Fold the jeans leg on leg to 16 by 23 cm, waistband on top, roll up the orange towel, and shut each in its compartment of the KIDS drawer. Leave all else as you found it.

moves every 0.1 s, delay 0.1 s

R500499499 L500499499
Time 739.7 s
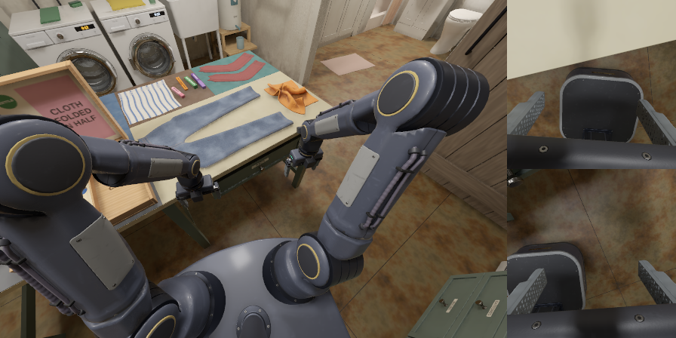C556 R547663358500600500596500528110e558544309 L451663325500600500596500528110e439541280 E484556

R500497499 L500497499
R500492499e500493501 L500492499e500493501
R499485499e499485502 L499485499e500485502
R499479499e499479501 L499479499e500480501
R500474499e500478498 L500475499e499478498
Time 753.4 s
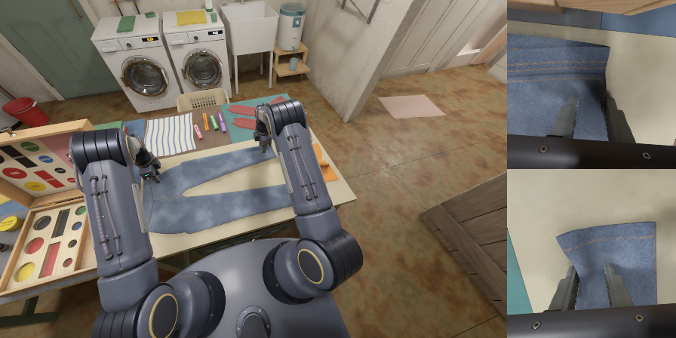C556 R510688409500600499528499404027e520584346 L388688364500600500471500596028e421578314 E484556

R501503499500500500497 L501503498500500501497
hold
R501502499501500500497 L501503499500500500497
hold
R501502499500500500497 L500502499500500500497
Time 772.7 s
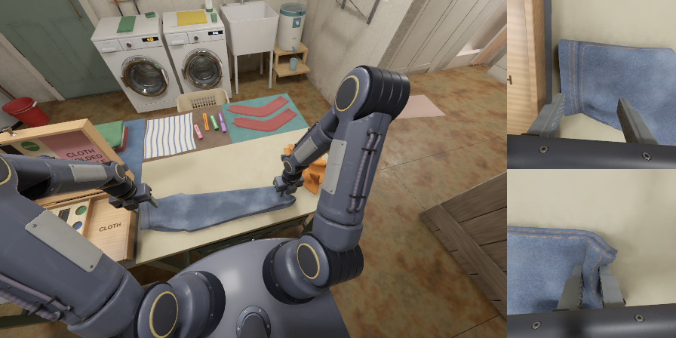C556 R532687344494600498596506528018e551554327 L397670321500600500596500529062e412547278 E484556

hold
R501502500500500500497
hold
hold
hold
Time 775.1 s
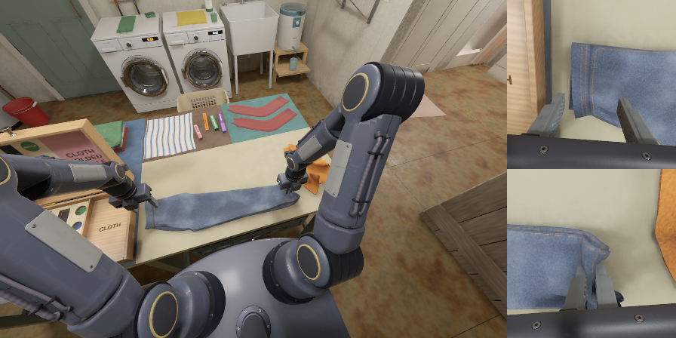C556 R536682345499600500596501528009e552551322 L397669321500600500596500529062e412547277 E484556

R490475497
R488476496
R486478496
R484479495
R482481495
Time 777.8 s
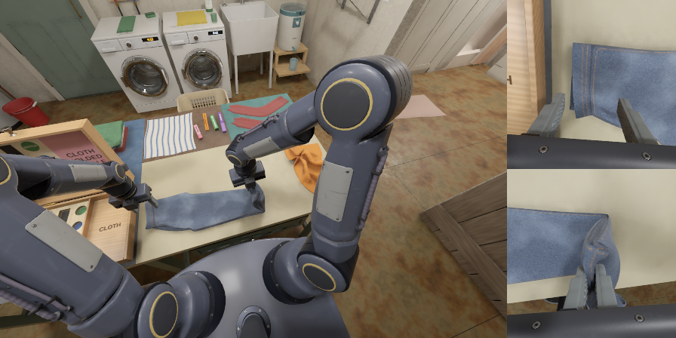C556 R495658336512599504595488528009e532541306 L397670321500600500596500529062e412547278 E484556

R479509494502500493500
R480510494502500493500
R481512494502500493500
R481513494503500494500
R481514495503500494500
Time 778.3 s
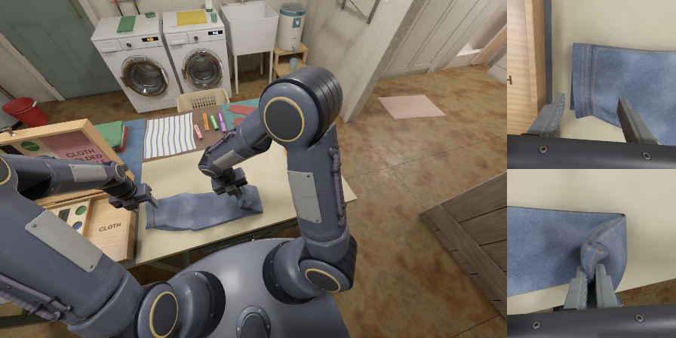C556 R484664333525597507593474528009e514546307 L397670321500600500596500529062e412547278 E484556

R482514495502500493500
R483515495502500493500
R484515495502500494500
R485517495501500495500
R486517495501500496500
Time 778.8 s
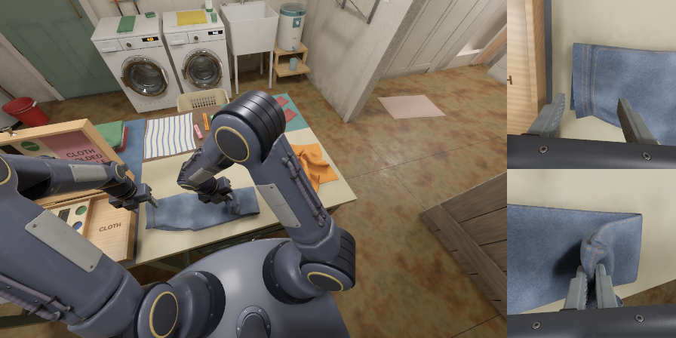C556 R474672331537592511588461526009e496555306 L397670321500600500596500529062e412547278 E484556

R490515496
R494511497
R498506498
hold
hold
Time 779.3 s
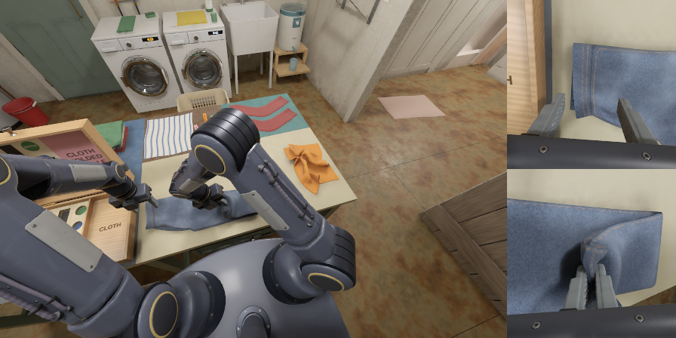C556 R469679329540591512587458526009e488562306 L397670321501600500596500529062e412547278 E484556

hold
R501500500500500500519
hold
hold
R501499499
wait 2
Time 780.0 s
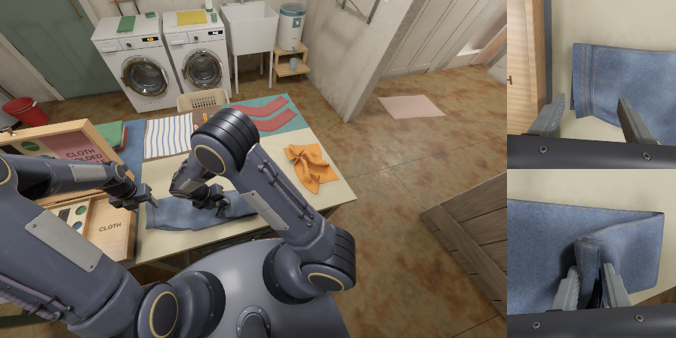C556 R469679329540591512587458526028e488562306 L397670321501600500596500529062e412547278 E484556

hold
hold
R500499499500500501500
R498499499499500503500
R496500498498500506500
R494500498497500509500
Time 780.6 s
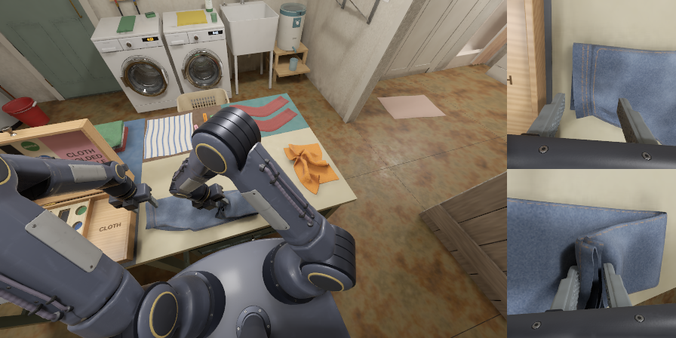C556 R468679329538592511588461526028e488562306 L397670321501600500596500529062e412547278 E484556

R491500497497500510500
R489500496497500511500
R487500495497499511500
R486500495497500511500
R484501494497500510500
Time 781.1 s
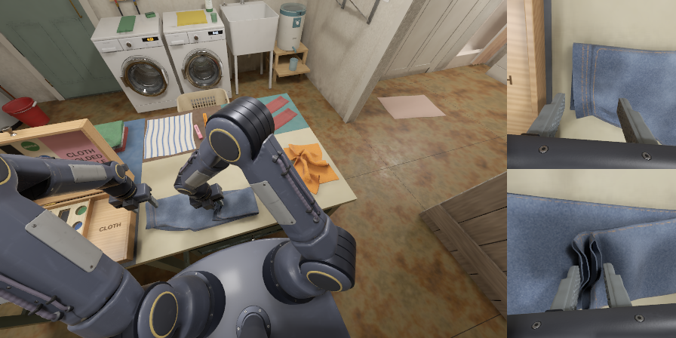C556 R462680327520598506594479528028e494559310 L397670321501600500596500529062e412547278 E484556

R483501494497500511500
R485500495497500510500
R488497495498500508500
R490493496499500505500
R491487496499500503500
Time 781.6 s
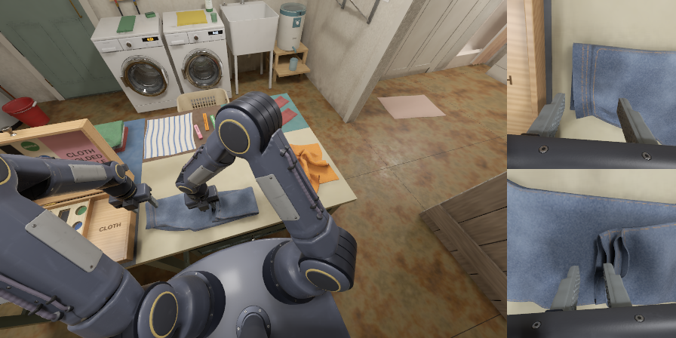C556 R454680325503600501596497529028e497558313 L397670321501600500596500529062e412547277 E484556

R493484497499500502500
R496486498499500502500
R498490499
R500495499
hold
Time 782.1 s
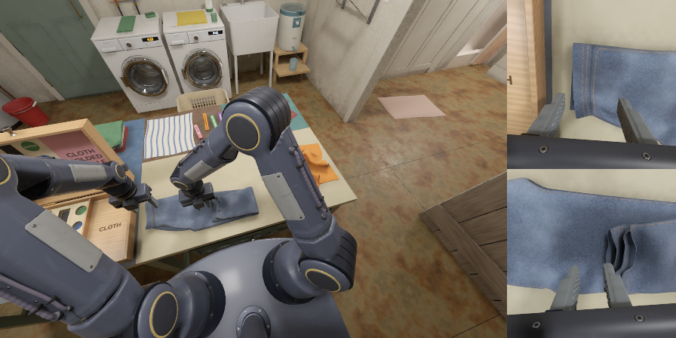C556 R450673324500600500596500529028e501556312 L397670321501600500596500529062e412547278 E484556

hold
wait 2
R506497501
R511495503
R517494506
R522494508501500500500
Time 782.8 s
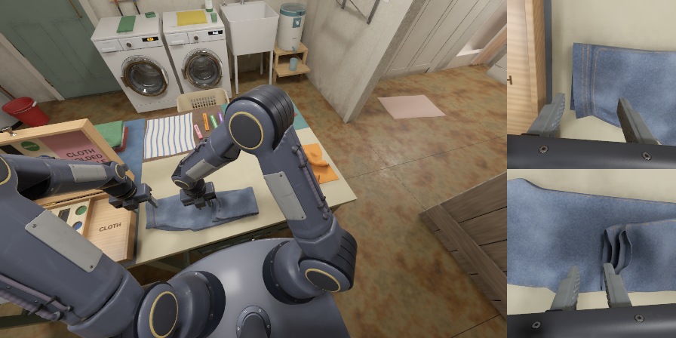C556 R453672324500600500596500529028e503554312 L397670321501600500596500529062e412547278 E484556

R524497508
R525500508
R526504509
R525507509
R518511506
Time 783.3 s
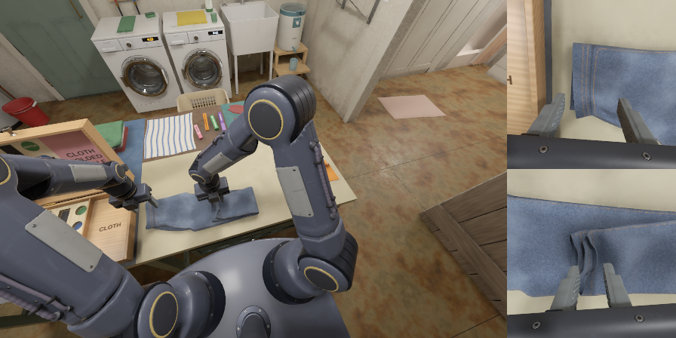C556 R465672329500600500596500529028e510551314 L397670321501600500596500529062e412547278 E484556

R509515502e498508510
R504520500
R500523499
R492519497
R483512494
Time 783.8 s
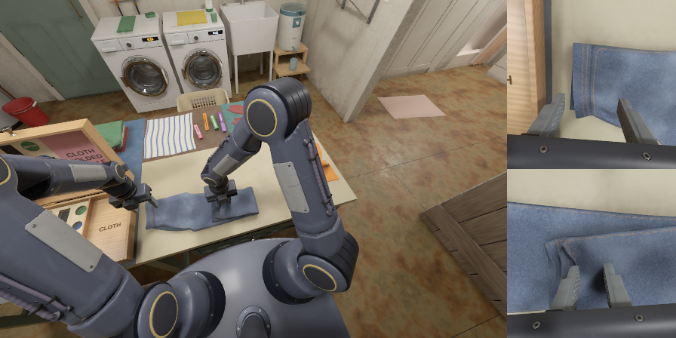C556 R469681331500600500596500529028e508555318 L397670321500600500596500529062e412547277 E484556

R477506492
R477503492
R480497494
R485492495
R491484496
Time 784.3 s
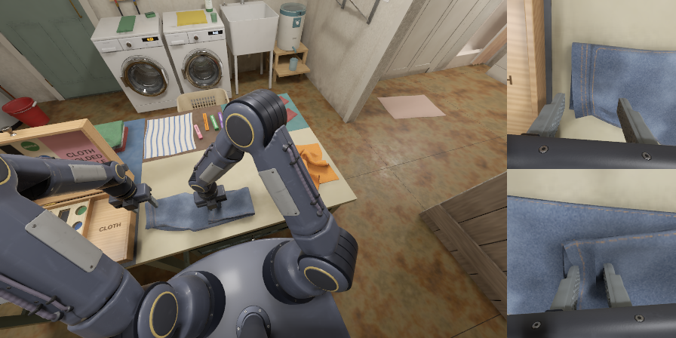C556 R459684328501600500596499529028e500560317 L397670321500600500596500529062e412547278 E484556

R496476497
R502474500
R508477502
R514480503
R518481504
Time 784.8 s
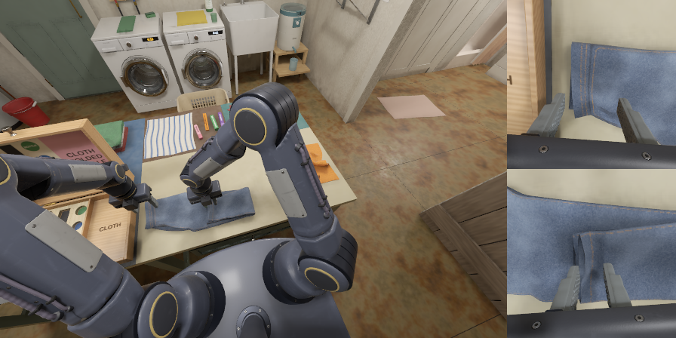C556 R457674327500600501596500529028e505554314 L397670321501600500596500529062e412547278 E484556

R518485504
R515490503
R509495502
hold
hold
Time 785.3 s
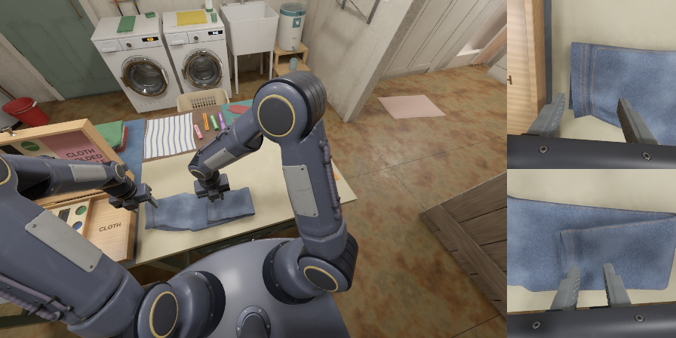C556 R464667329500600500596500529028e513549313 L397670321501600500596500529062e412547278 E484556

hold
R509499502500500500512
R519498506
R530497511
R538497515
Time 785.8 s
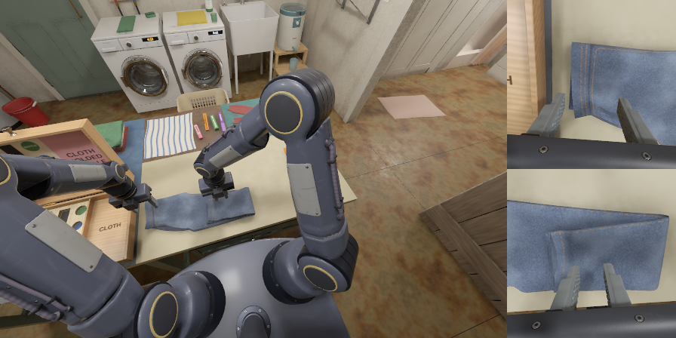C556 R469667331500600500596500529028e516549314 L397670321501600500596500529062e412547278 E484556

R541498516
R541497515
R541497515
R542497516
R542497516
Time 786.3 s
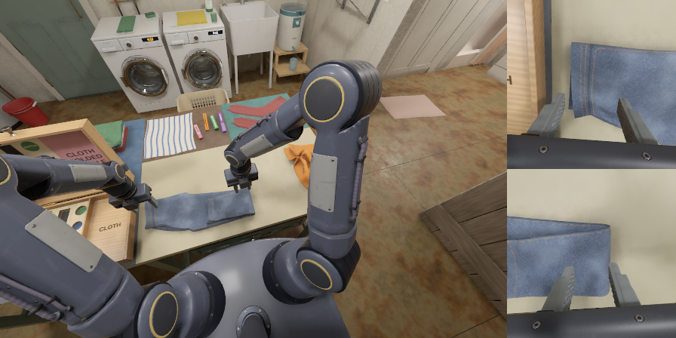C556 R491666340500600500596500529040e531546315 L397670321501600500596500529062e412547278 E484556

R541497516
R541498515
R541497516
R541497516
R540497515
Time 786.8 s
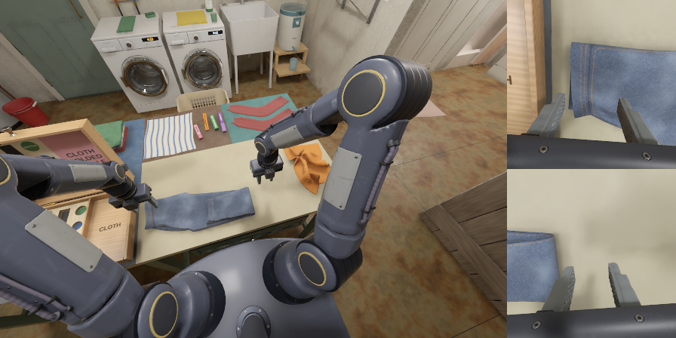C556 R512664349500600500596500529040e546544314 L397669321500600500596500529062e412547277 E484556

R541497516
R540497516
R541497515
R541497515
R542497516
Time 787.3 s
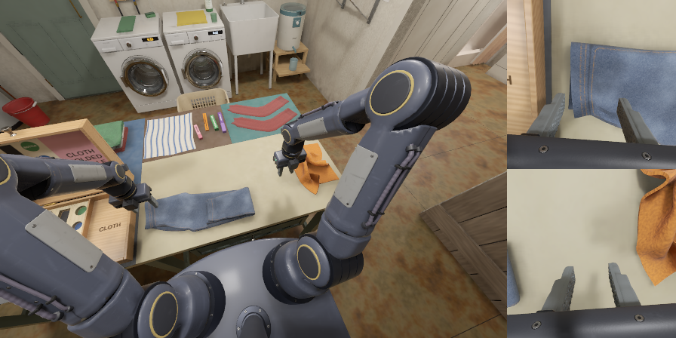C556 R534663358500600500596500529040e557545312 L397669321500600500596500529062e412547277 E484556

R541497516
R541497516500501500500
R540497515
R540497515
R539497515
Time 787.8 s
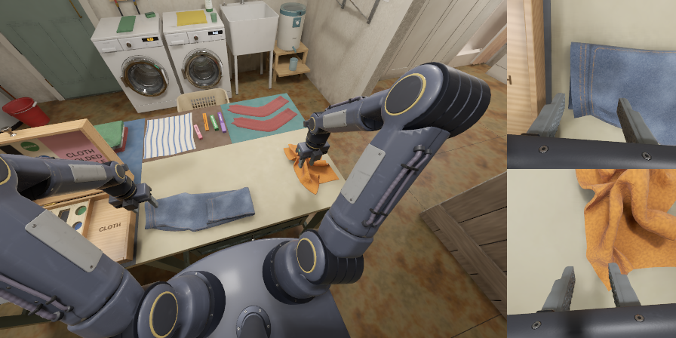C556 R556662366500600500596500528040e564547312 L397669321500600500596500529062e412547277 E484556

R532497512
R522498508
R513499504
hold
hold
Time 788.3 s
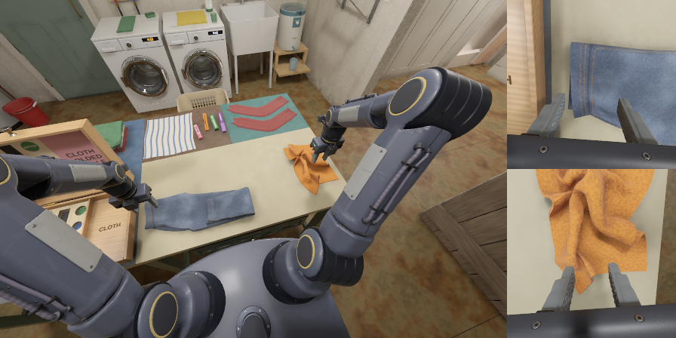C556 R569661372500600500596500528040e568549313 L397669321500600500596500529062e411547277 E484556

hold
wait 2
R499499499
hold
R499499499
hold
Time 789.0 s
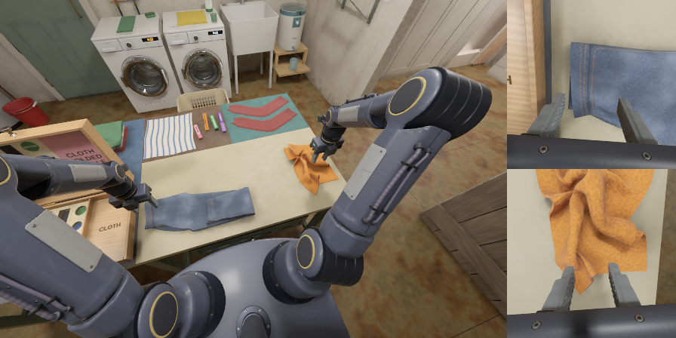C556 R568661372500600500596500528040e568549313 L397669321500600500596500529062e412547277 E484556

hold
L500505498
L499511498501500499500
L498518497
L497522496501500498500
L498524496501500498500
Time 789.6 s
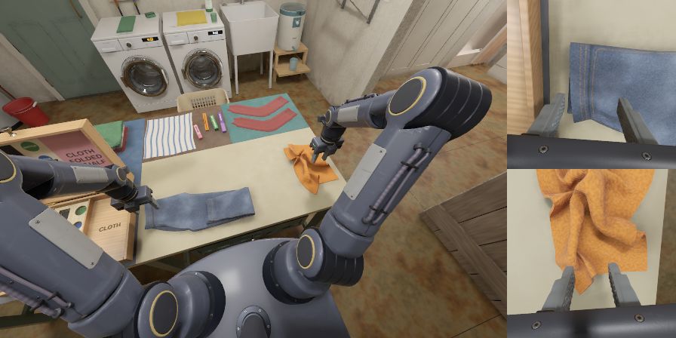C556 R568661372500600500596500528040e568549313 L396674320501600500596499529062e410549280 E484556

L498523497501500498500
L498519497
L498514497501500499500
L499507498
hold
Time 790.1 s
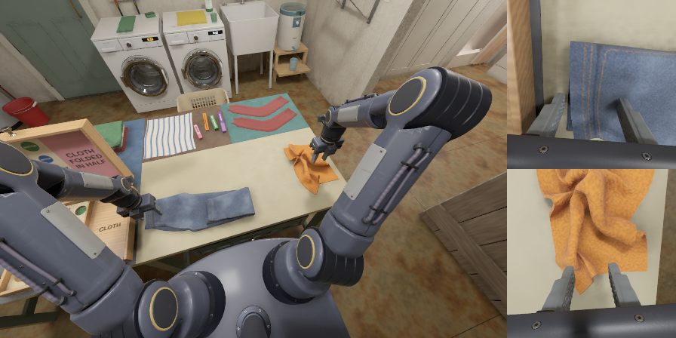C556 R568661372500600500596500528040e568549313 L395685319504600501596495529062e404556285 E484556

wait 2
L500500499
L500501499
L500502499
L500502499
L501502499
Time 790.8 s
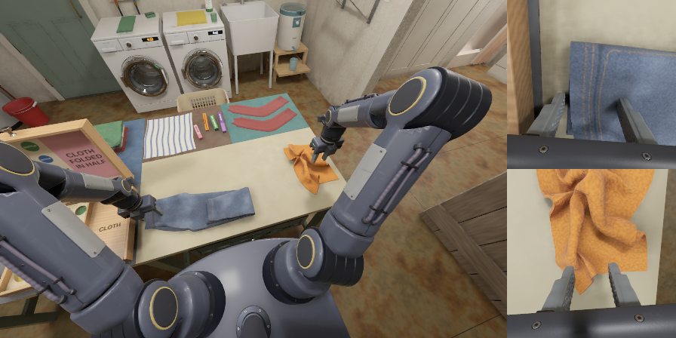C556 R568661372500600500596500528040e568549313 L395687319505600502596495529062e403557286 E484556

L501502499
L500502499
L500502499
hold
hold
L500502499500501500497
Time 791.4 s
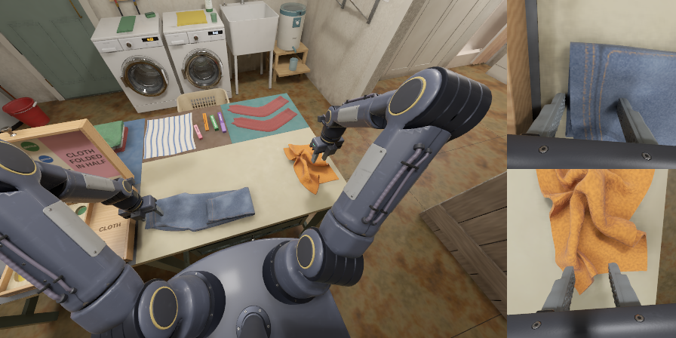C556 R568661372500600500596500528040e568549313 L395687319505600502596495529062e403558287 E484556

L501502500
L502501500
L502501500500500501496
R500499499 L502502499500500501508
L503502499
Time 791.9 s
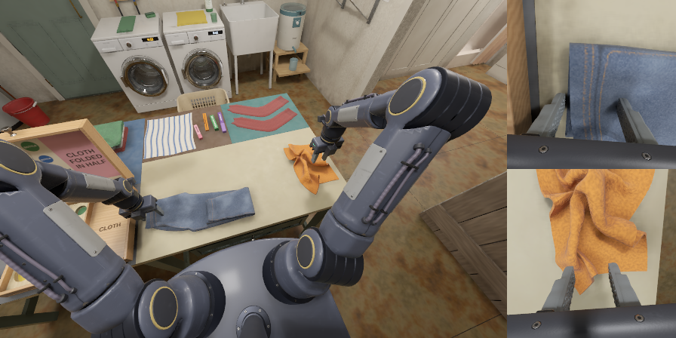C556 R568661372500600500596500528040e568549313 L396687319505600502596495528062e403558287 E484556

L503501499
L502502499500500500497
L502502500
hold
L502501500
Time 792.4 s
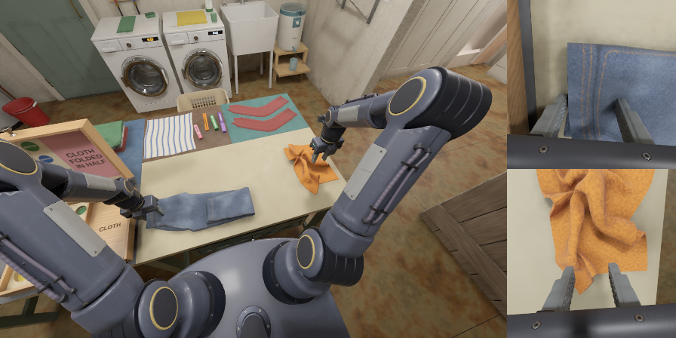C556 R568661372500600500596500528040e568549313 L397688320505600502596494528055e403558287 E484556

L502501499500500501497
L502502499
L502502499500500500497
L502502500
L502502500499500501497
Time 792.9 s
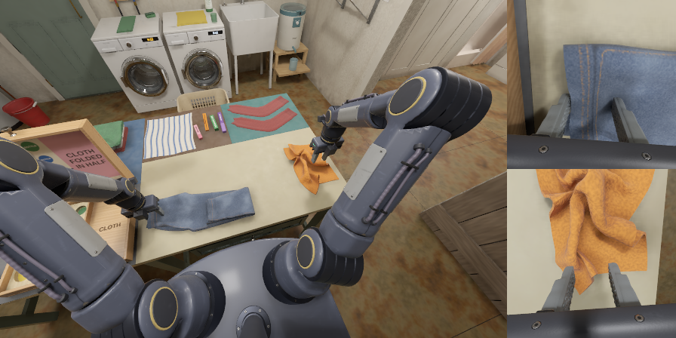C556 R568661372500600500596500528040e568549313 L398687320505600502596494528049e404558287 E484556

hold
L502502499500500500497
L502502499
L502501499500500501497
L503501500
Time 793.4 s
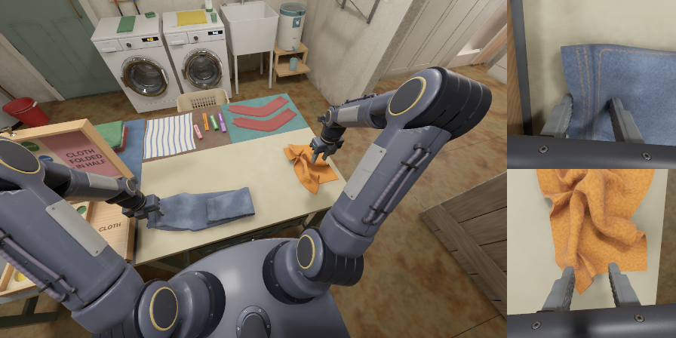C556 R568661372500600500596500528040e568549313 L399687320505600502596494528041e404558288 E484556

L502502500500500500497
L501502499
L500502499500499500497
hold
L500502499500500501497
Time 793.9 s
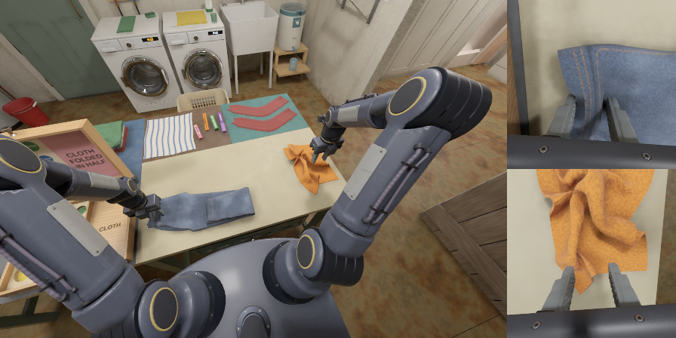C556 R568661372500600500596500528040e568549313 L399687320505600502596494528035e405557288 E484556

hold
L499502499500500501497
hold
L499502498500500500497
hold
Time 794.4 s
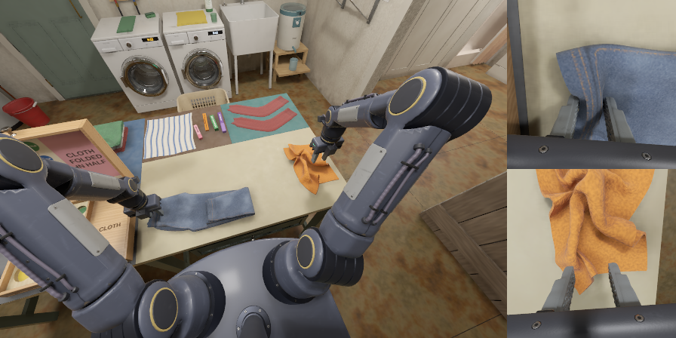C556 R568661372500600500596500528040e568549313 L399687321505600502596495528028e405557288 E484556

L499502498500500501497
hold
L499502499499500500497
hold
L499502499500500501497
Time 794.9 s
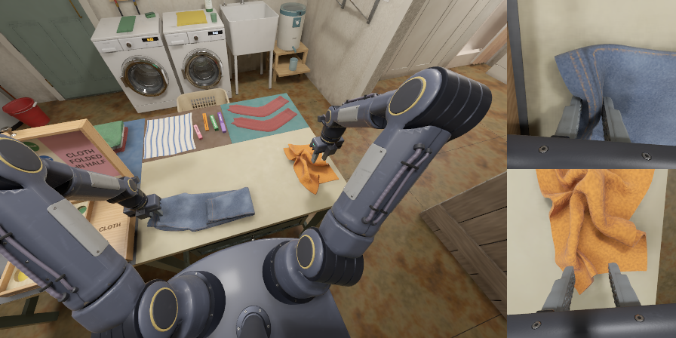C556 R568661372500600500596500528040e568549313 L399687320506600502596494528024e405557288 E484556

hold
hold
hold
L499502498500499500490
L499502498500499500490
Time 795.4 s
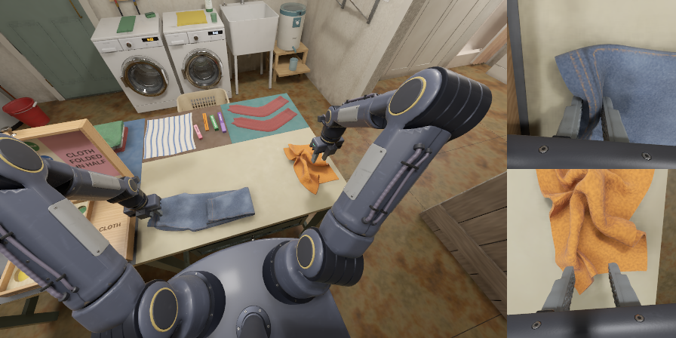C556 R568661372500600500596500528040e568549313 L399687321505600502596495528015e405557288 E484556

L499502498500500500493
L499502499500500500493
L499501499500500501493
hold
L499502498
